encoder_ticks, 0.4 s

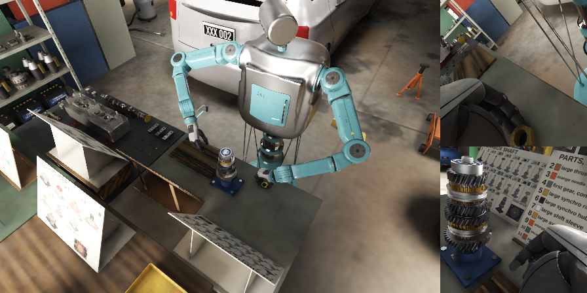R joints 47 71 -70 118 73 -28 32, 402 -200 132, -17 47 -86, 94 34 0, 28, tips 15 17 125, 15 76 126, 6 43 74. L joints 53 44 -81 96 90 -50 -61, 367 127 17, 0 0 -100, 17 99 0, 27, tips 15 -24 124, 24 -67 125, 6 -66 125. Torso joints 347. Base. Camera 1075 396 1105, -54 -40 -74, -56 83 -4
2583,2857,1254,3388,2883,1725,2410,28,15,17,125,15,76,126,6,43,74,2646,2546,1130,3145,3073,1476,1353,27,15,-24,124,24,-67,125,6,-66,125,347,0,0,2048

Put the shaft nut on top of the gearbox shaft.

2583,2857,1254,3387,2884,1725,2409,28,15,17,125,15,76,126,6,43,74,2675,2573,1145,3216,3057,1456,1437,12,16,-39,120,23,-59,123,6,-59,123,347,0,0,2048
